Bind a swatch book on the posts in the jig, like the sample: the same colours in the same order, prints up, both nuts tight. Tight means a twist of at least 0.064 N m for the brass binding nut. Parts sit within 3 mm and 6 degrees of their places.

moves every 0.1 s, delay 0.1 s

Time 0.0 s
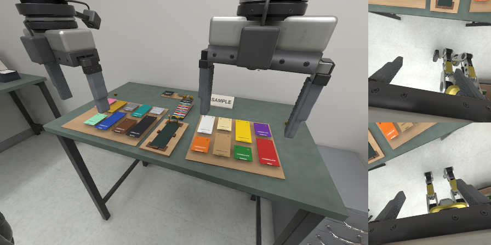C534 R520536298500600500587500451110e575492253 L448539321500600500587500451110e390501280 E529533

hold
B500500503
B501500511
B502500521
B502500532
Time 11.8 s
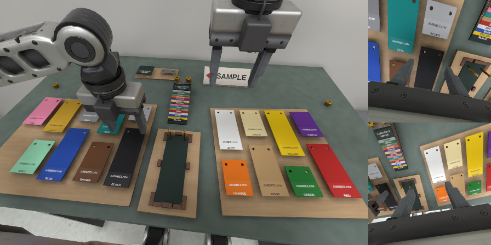C552 R524554312499600500600501492065e588499282 L463583306500600500599500489066e394540293 E506552

R540530510500498499500
R540530510e526517486
R540529510500499500500e524516485
R540528510500499500500e522517485
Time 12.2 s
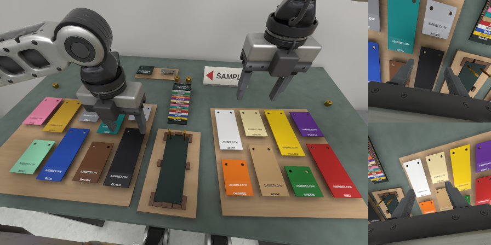C552 R542567316500600500600500494065e601508277 L463583306500600500599500490066e394540293 E506552

R541528510500499500500e520516485
R540526510500499500500
R537522509
R527516507501499499500
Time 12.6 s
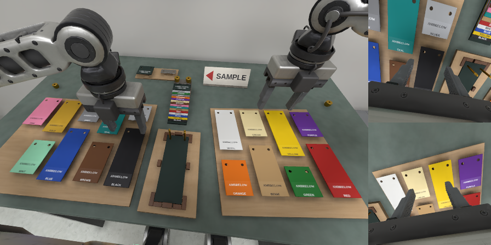C552 R559579320500600499600500496065e610516271 L463583306500600500599500489066e394540293 E506552

R518510505
R508504503
R502501501500500500500
hold
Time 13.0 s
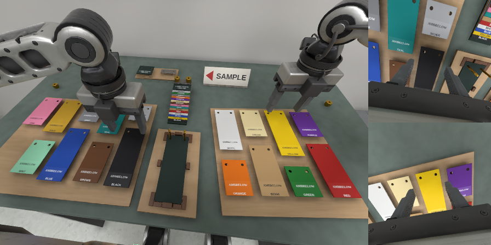C552 R566583322500600500600500497065e613519268 L463583306500600500599500490066e394540293 E506552

hold
L500503500
L501506499
L501509498
L501512498501500500500
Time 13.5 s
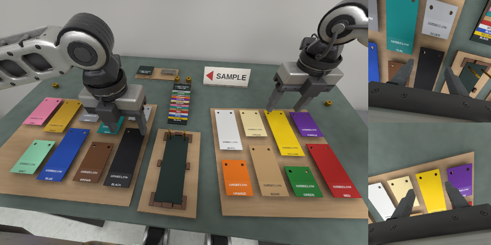C552 R566583322500600500600500497065e613519268 L464585306500600500599500490066e394541293 E506552

L500513499
L500512499
L500511500
L500509500
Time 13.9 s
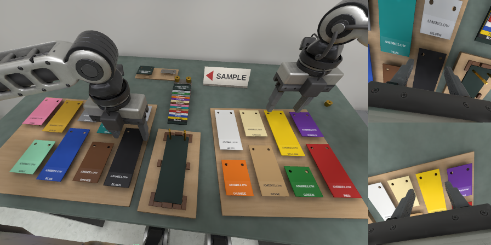C552 R566583322500600500600500497065e613519268 L464590305500600501599500490066e393543292 E506552

L500506500
hold
hold
L500500501500499500488
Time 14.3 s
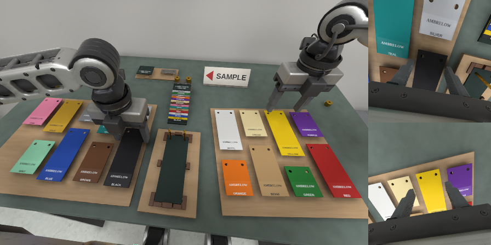C552 R566583322500600500600500497065e613519268 L464592305500600501599500490066e393545291 E506552

hold
L500500500500500500500
hold
L500499500
L500492500500500500496
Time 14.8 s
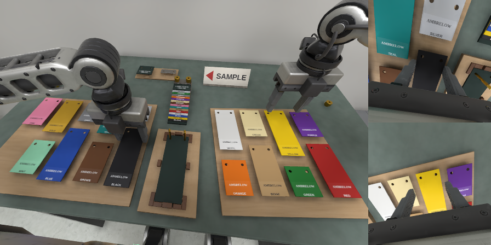C552 R566583322500600500600500497065e613519268 L464592305500600500600500490057e393545291 E506552

L501482499
L507470496
L516463493
L531473487500501500500e529482525
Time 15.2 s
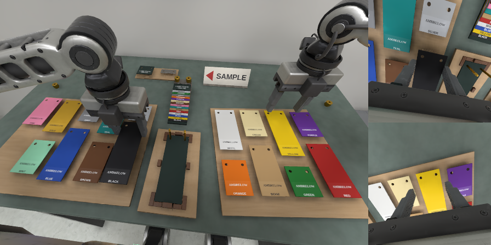C552 R566583322500600500600500497065e613519268 L466582304500600501600500490057e395542293 E506552

L543489482e540482529
L548499480499501500500e548491528
L545504481
L534505486500501499500
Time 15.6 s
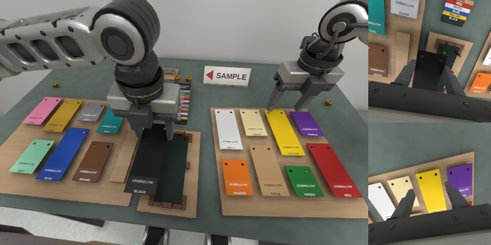C552 R566582322500600500600500497065e613518268 L484577296500600500599500489057e411535305 E506552

L521504491
L510502496
L503501499
hold
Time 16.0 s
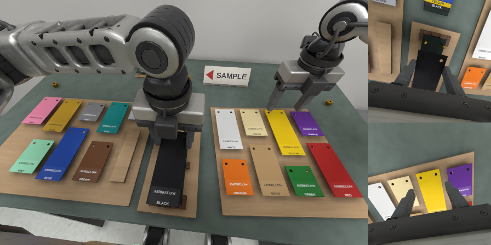C552 R566582322500600500600500497065e613518268 L492578293500600501599500488057e423536309 E506552

hold
L501500509
L502500516
L501501515
L501502510
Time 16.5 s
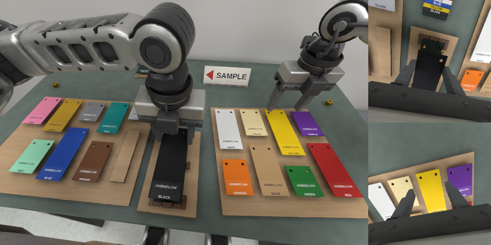C552 R566582322500600500600500497065e613518268 L493578296500600500599500488057e423536309 E506552

R500502499 L501503505
R500506499 L500505501
R501510498 L500509500
R501512498 L500512500500499500500
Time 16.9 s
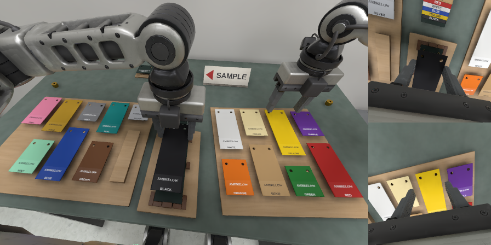C552 R566583322500600500600500497065e613519268 L493580299500600501599500488057e422537309 E506552

R500513499 L500515500
R500513500e499501502 L500516500
R500511500 L500517500
R500508500 L500516500
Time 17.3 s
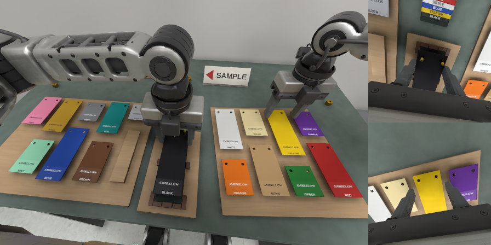C552 R566589321500600500600500497065e613521268 L493586299500600500599500489057e422540308 E506552

R500506500 L500511500
R500503500 L500505500
hold
hold
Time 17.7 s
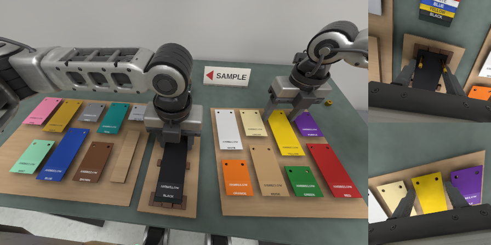C552 R566592321500600500600500497065e613522268 L493591299500600501599500489057e422543308 E506552

R500500500500499500490 L500501500500500500510
L500501500500500500509
hold
hold
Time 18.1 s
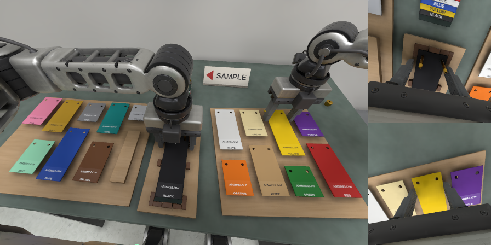C552 R566592321500600500600500498057e613522268 L493592299500600501599500489066e422543308 E506552

R500498500500500500496 L500498500
R500493500 L500492500
R499486500 L500485500
R496474499 L497473500
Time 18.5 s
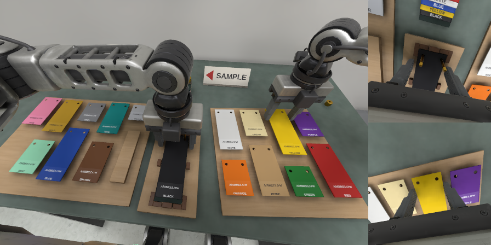C552 R566590321500600500600500498057e613521268 L493589299500600501599500489066e422542308 E506552

R490465496 L491465501
R477471491499501500500 L475473502
R464482486499502500500 L459488503
R456492483500502500500e484489516 L450497505
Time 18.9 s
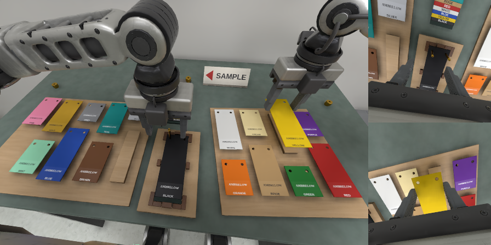C552 R559578318500600500600500497057e611516268 L485578300500600501599500489066e417536307 E506552

R454498482e482491518 L450499504
R454501482500502501500e478493520 L450500504
R454501482e475493521 L450501504
R454500482499501500500 L450501504
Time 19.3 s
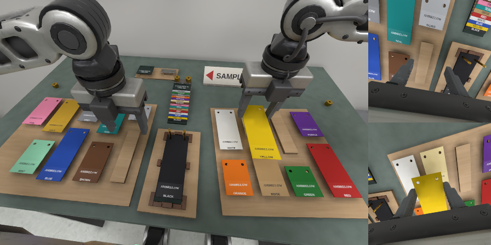C552 R539577311500600500600500494057e603512276 L463577302501600501599499489066e395536294 E506552

R455500482500502500500 L450502504
R455500482 L451506504
R454500482500501501500 L452509505500499501500
R454501482499502501500 L454513505
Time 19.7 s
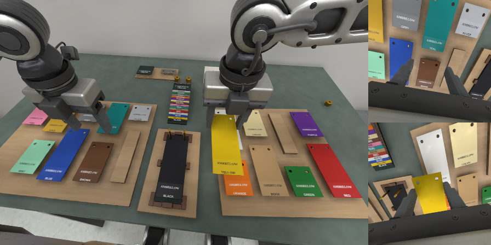C552 R519577303501600500600499492057e590510286 L441579304500600500599500489066e378534275 E506552

R455502483e458494515 L459515504
R457503484500501500500 L470513502
R461504485 L482508501
R472504488500501501500 L492504501
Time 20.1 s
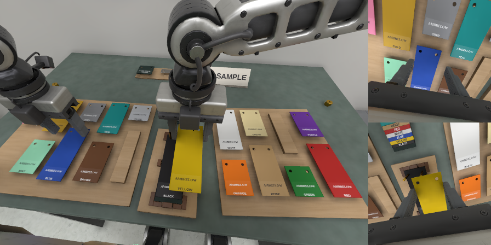C552 R499578296501600500599499490057e572508293 L426585305500600500599500490066e371532259 E506552

R483503493500501501500
R492502497
hold
hold
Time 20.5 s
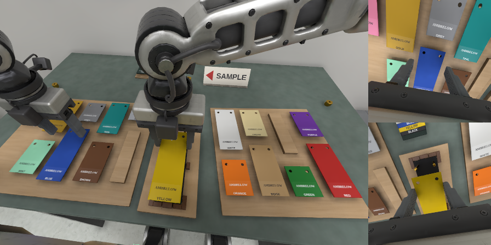C552 R492579293500600500599500489057e563508295 L425586305500600500599500490066e371532257 E506552

hold
R501500508
R502500516
R503501515
R502502510
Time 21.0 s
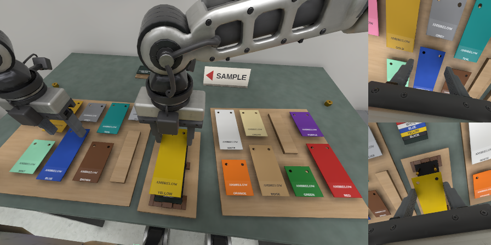C552 R493579296500600500599500489057e563509295 L425586305500600501599500490066e371532257 E506552

R501503505501500500500
R500505502
R500509500
R500512499 L500501500
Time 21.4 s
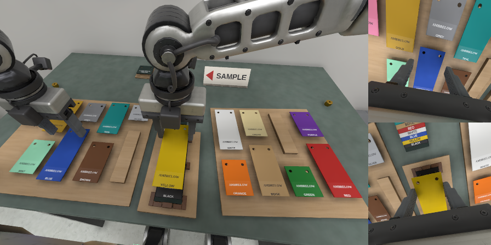C552 R493580299500600500599500489057e564510295 L425586306500600501599500490066e371532257 E506552

R500514499 L500508500
R500515500 L501515499
R500516500 L501515499
R500515500 L500511500
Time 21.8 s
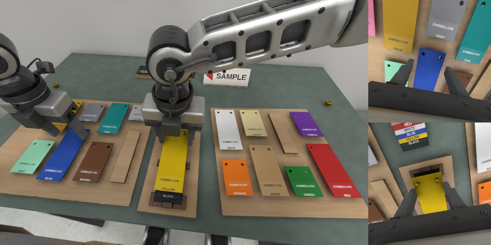C552 R493586299500600500599500489057e563513296 L425589305500600501599500490066e371533257 E506552

R500510500 L500506501
R500505500
hold
hold
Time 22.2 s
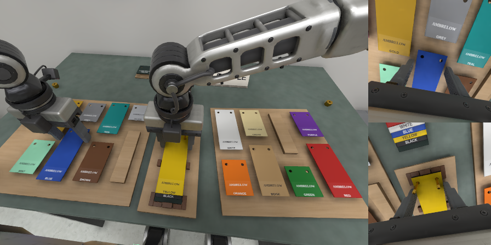C552 R493591299500600500599500489057e563516297 L425592306500600500599500490066e371533258 E506552

R500500500500500500510 L500500500500500500488
R500500500500500500508
hold
hold
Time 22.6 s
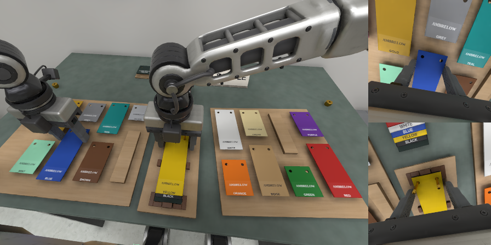C552 R493591299500600501599500489067e563516297 L425592306500600500599500490057e371533258 E506552

R500499500 L500499500500500500496
R500493500 L500493500
R501484501 L500486499
R505471503 L504474499
R511464505 L511466498
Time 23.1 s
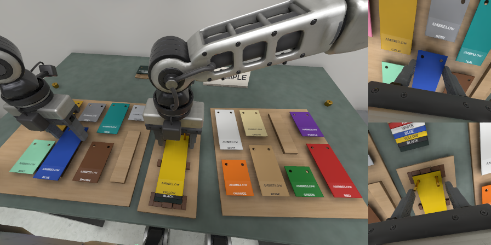C552 R494588299500600501599500489065e563514297 L425589305500600501599500490057e371533257 E506552

R526473512e525486491 L525471496499500500500
R540487519e536493489 L539483493e512501536
R547495523 L547493492e518502542
R548496523 L549498492e525504546
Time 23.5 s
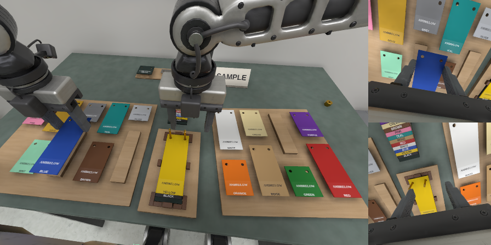C552 R507576305499600501599501489065e579509291 L438577303500600500599500490057e377533272 E506552

R547497522 L549500491e529506546
R547497522 L548501491500501499500e535505544
R546496522 L548500492e539504542
R542496520 L549500492e544502540
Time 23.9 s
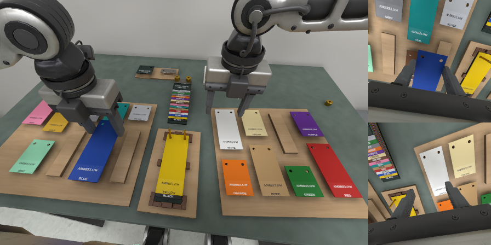C552 R528574315499600500599501489065e594511283 L459576299500600500599500489057e392534292 E506552

R531498515 L549501491e546500536
R519499510 L548502491
R509499505 L545504492
L541504493
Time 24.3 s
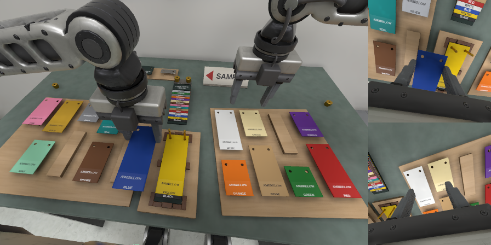C552 R539574320499600500599501489065e599512280 L478577295500600500599500489057e408535303 E506552

L531504495500501500500
L519503497
L509502499
hold
